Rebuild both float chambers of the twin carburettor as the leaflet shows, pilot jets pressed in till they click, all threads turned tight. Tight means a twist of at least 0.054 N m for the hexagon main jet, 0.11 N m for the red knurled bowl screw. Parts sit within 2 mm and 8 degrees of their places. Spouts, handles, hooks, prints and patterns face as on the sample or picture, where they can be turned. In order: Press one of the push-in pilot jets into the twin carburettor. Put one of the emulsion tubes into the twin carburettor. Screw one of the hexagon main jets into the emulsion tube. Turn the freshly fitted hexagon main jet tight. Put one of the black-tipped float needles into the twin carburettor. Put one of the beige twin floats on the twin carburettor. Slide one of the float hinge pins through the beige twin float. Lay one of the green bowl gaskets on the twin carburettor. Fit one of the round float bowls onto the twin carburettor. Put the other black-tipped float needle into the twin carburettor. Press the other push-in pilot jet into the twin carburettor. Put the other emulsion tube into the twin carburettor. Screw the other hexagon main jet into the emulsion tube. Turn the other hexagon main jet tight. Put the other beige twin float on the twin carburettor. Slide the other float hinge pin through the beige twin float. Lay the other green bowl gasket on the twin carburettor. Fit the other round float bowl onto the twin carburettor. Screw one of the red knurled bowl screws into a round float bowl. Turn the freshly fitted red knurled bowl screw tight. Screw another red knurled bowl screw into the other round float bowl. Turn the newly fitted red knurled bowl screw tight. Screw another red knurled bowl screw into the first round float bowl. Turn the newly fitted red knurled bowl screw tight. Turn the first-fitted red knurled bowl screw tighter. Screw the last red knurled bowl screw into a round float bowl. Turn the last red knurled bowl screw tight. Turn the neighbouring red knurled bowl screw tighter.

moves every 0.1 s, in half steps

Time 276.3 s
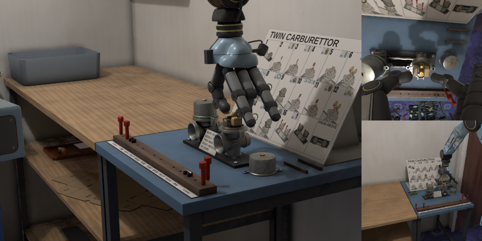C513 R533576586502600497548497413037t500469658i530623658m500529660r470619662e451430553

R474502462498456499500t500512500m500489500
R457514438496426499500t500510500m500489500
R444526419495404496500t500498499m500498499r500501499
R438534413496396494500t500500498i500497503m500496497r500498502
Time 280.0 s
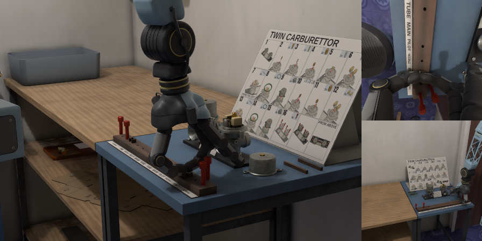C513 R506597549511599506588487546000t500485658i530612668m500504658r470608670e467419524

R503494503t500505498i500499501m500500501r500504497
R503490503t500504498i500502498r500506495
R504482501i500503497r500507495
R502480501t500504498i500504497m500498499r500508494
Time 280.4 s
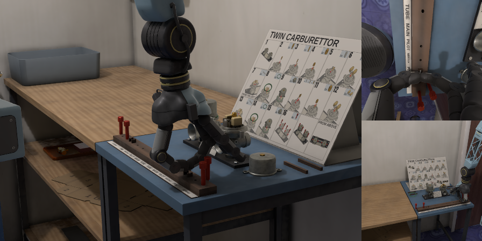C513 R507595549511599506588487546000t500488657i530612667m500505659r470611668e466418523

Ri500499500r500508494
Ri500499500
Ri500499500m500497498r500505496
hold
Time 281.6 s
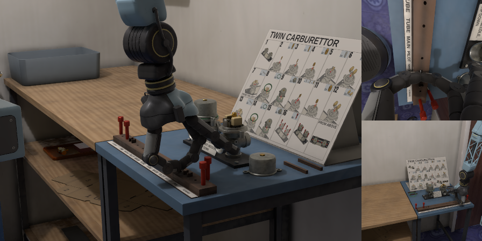C513 R503598555519598510587478545000t500488657i530614665m500506659r470616665e460418531

R505502491
R506500489
R506500489
R504500493
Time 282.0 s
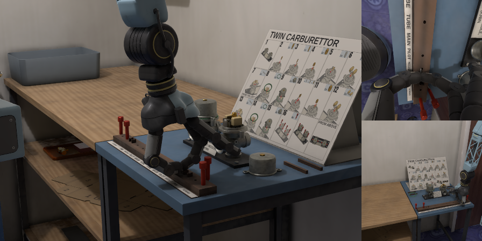C513 R503598553519598510587478545000t500488657i530614665m500506659r470616665e461419530

hold
hold
R499498502
R498498506
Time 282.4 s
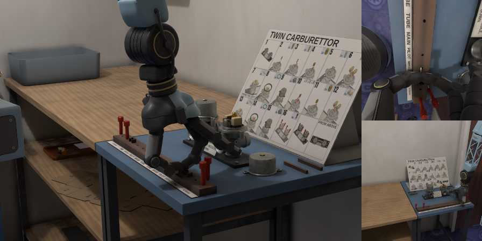C513 R504598553519598510587478545000t500488657i530614665m500506659r470616665e462418529

R496492507
R498488506
R503478505503500497500
R510470507504500493500
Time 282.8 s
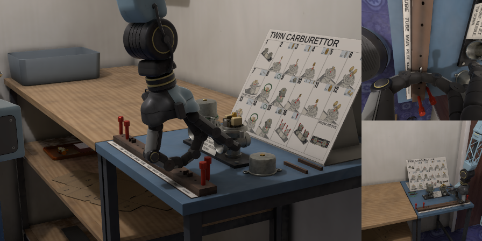C513 R504594554521597511586476545000t500488657i530614665m500506659r470616665e460417529

R525456521511500480500
R541444536517500468500
R555442549522500457500t500502500m500496498
R564448554527500450500e444508557
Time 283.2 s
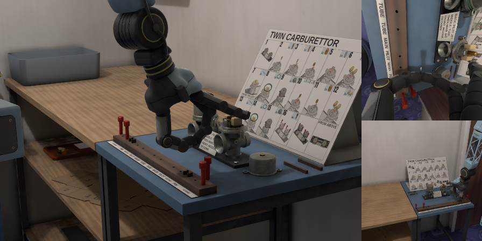C513 R511585561538590520580457541000t500488657i530614665m500506659r470616665e450413530

R571458561528500446500e461530574
R573466561529500444500e481548586
R571480559528500446500
R563494552525500449500
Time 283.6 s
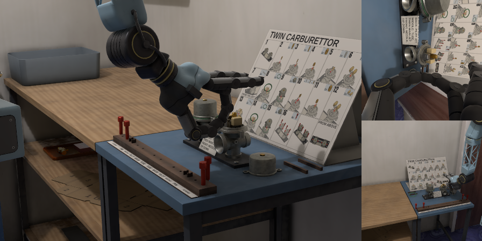C513 R528577574569563537556422528000t500488658i530614665m500506660r470616665e446421545

R541508534518500464500
R521518519511500478500m500495496
R509514505
hold
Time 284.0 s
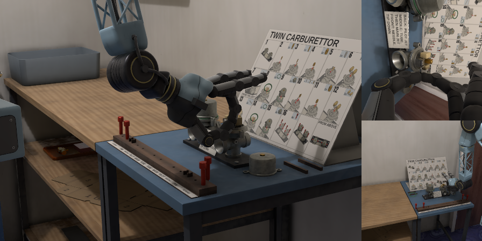C513 R533579578576551540545414523000t500488658i530614665m500506660r470616665e449432556

hold
hold
hold
R500500500
R499500504
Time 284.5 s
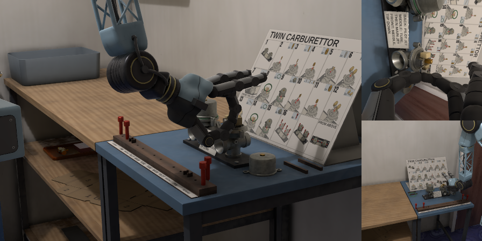C513 R533579577576550540545414523000t500488658i530614665m500506660r470616665e449432556

R498500508
R495500509
R496498507
R495498509
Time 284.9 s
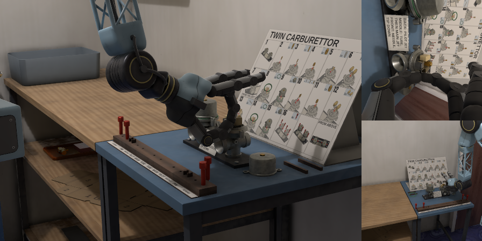C513 R532579579576550540545414523000t500488658i530614665m500506660r470616665e448432557

R495500509
R496500507
hold
hold
hold
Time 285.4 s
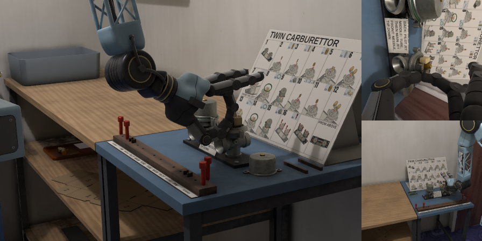C513 R531579580576550540545414523000t500488658i530614665m500506660r470616665e447432557

Rt500501500m500497498r500502499
Rt500499500m500499500r500501500
Rm500501500
hold
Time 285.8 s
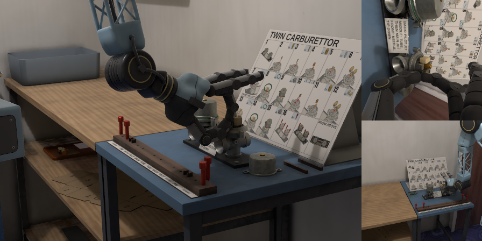C513 R531579580576550540545414523000t500488658i530614665m500506660r470616665e447432557

Rt500499500m500502500
Rt500496500i500503497m500506500r500503497
Rt500493500i500507495m500509500r500506495
Ri500508494m500508500r500505496
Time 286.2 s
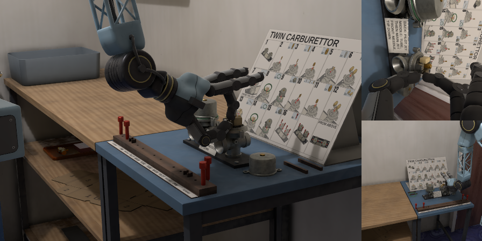C513 R531579580576550540545414523006t500483657i530619662m500513660r470616665e447432557

Ri500507495
Rr500505496
Rt500498501i500502498r500505496
Rt500498501i500501499r500505495
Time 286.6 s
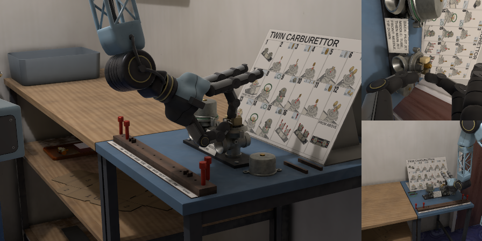C513 R531579580576550540545414523012t500481657i530622659m500516660r470621660e447432557

Rt500498501i500503497
Rt500498501r500504496
Rr500503497
Rr500503497
R504502493
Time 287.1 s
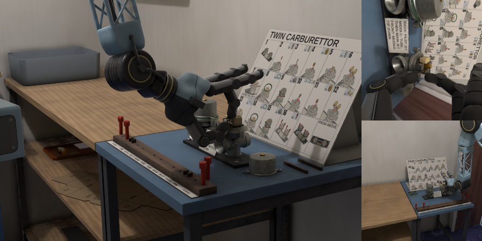C513 R531579580576551540545414523012t500481657i530622659m500516660r470619662e447432557

R507504485t500498502r500503497
R512504476r500503497
R514502475499502502500r500503497
R519500481493512515500t500500501r500503497e512472462
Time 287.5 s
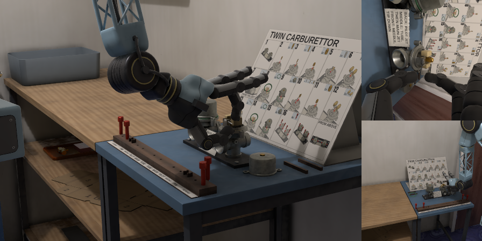C513 R534580576576552539546414523014t500479659i530622659m500516660r470616664e450432556

R520498490486522529500t500502499e508448437
R520496496483528539500r500505496e501442433
R516498501485528539500r500506495e489458455
R513498506487526540500e470478490
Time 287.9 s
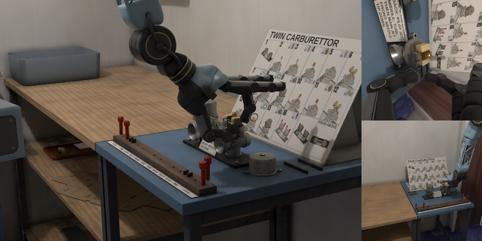C513 R537581574568570522567428521012t500481658i530622659m500516660r470618663e451423545

R510498507490524539500r500505496e452496524
R508496509493518527500r500505496e459504531
Rr500505496e477508520
Rr500503497
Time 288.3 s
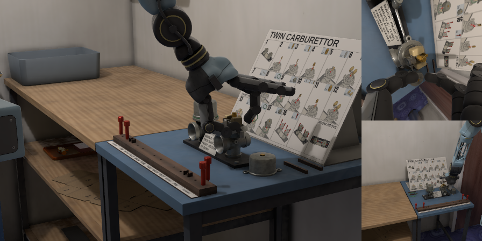C513 R538581576556582511581443514012t500481658i530622659m500516660r470623659e444423549

hold
hold
R497500501
R494500504
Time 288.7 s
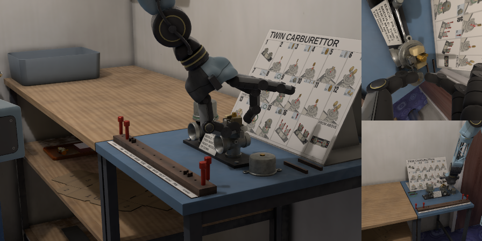C513 R538581576556582510581443515012t500481658i530622659m500516660r470624657e443423549

R494498506
R496498507
R498496508
R495496509
